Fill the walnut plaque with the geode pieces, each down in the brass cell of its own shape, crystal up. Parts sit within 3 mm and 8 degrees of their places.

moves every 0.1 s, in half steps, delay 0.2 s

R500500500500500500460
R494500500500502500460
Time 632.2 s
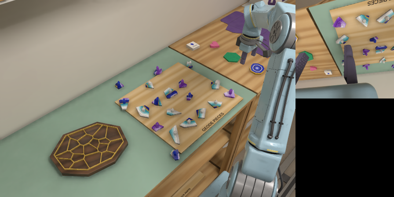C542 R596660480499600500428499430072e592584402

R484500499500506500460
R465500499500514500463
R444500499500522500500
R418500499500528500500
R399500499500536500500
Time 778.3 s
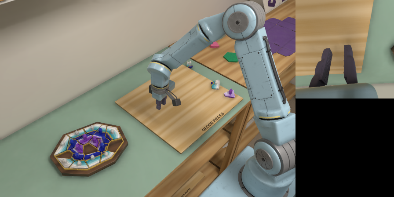C542 R515696454499600498436498423024e570588431

R598500582501534498500e553500517
R595500583500532500500
R598500582500532500500
R601502583500534500500
R599508584501534498500
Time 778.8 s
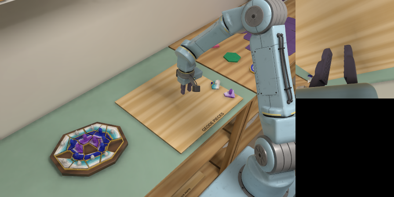C542 R542696476500600499415499447024e585587437

R597514584503534499500
R592520578502532501500
R585522569500528500500
R566524557501524498500e531530533
R545520538501516498500e524522524
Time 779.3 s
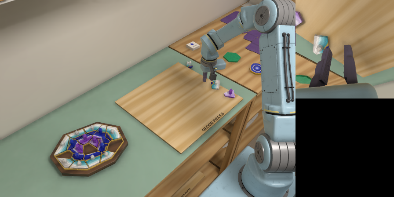C542 R569698499500600499403499476024e597592445

R527512521500508500500
R511506510502504501500
hold
hold
hold
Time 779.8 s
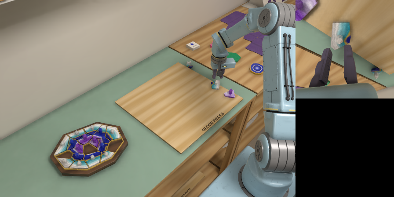C542 R580703509500600499401500489024e602598451

R500508500498502499500
R500516500
R500524500
R501526498
R500526500
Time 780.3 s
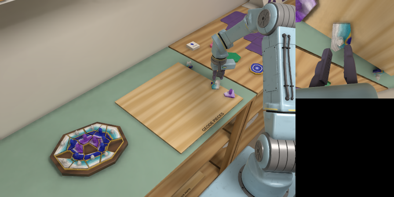C542 R580705509500600499400500491024e602599452

R500522500
R502514501
R503510499500500500483
hold
R502502501
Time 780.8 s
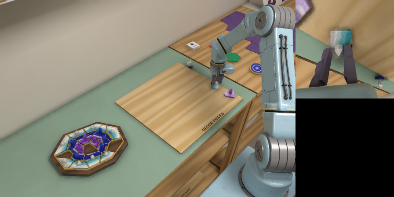C542 R580711508500600499400500490024e602602454

hold
R502500501
hold
hold
hold
hold
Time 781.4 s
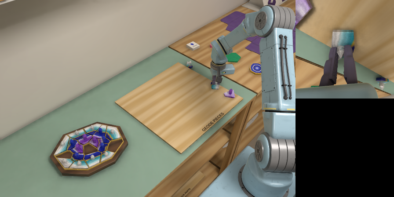C542 R581711508500600499400500490012e602602455

R500488500
R500472500
R496454494
R487444489
R468440475500502500500
R450444461
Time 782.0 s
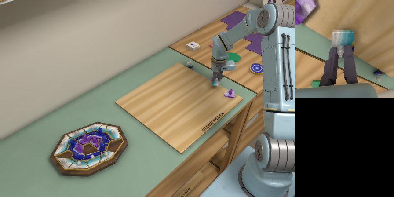C542 R580704508500600499400500491012e602599452

R430460442500502500500
R415478431498504499500
R405490423
R402498420500504500500e454482468
R402500418
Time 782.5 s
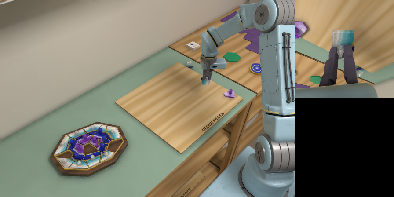C542 R562693493500600499400500493012e594589441

R404500421499504502500
R400500419
R402500420500502500500
R402500420500504500500
R402500418500504500500
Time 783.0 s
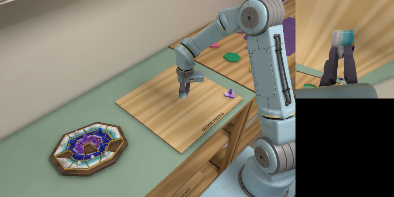C542 R535693471500600499400500496012e579585432

R401500417500504500500
R402500420500504500500e446510478
R402500420497504501500e446514478
R400500419e442516473
R400500419500502500500e438518470
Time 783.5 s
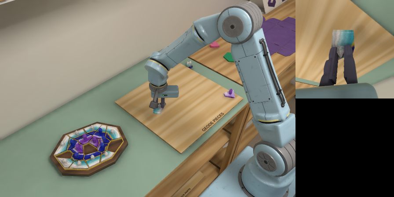C542 R508693448501600499400501501012e563585423

R402500420502504501500e436520469
R402502420499504502500
R406504421499504502500
R418510434
R434514445500502500500
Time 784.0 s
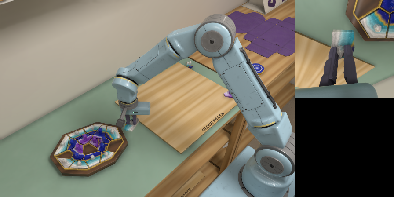C542 R481693426500600498400500504012e546591415

R455514464
R473510479
R489504490
R497502497
hold
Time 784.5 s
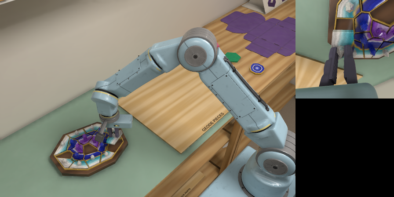C542 R467696415501600499400501505012e534598409

hold
R499510502
R499524504502502501500
R499534504
R500538500
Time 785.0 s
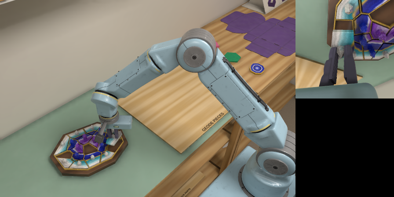C542 R467698415500600499400500505012e534598409

R502534501
R502526501
R500518500
R498514499
R500508500
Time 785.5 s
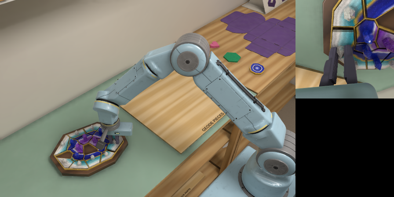C542 R467707415500600499400500506012e530602410

R502506501500500500510
R500502500500500500506
hold
hold
hold
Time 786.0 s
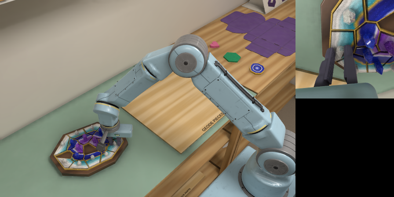C542 R467709415500600499400500506018e529603410

hold
R497488501
R497474501
R500458500
R504452501
R514456509500498500500e529476507
R530466518500496500506
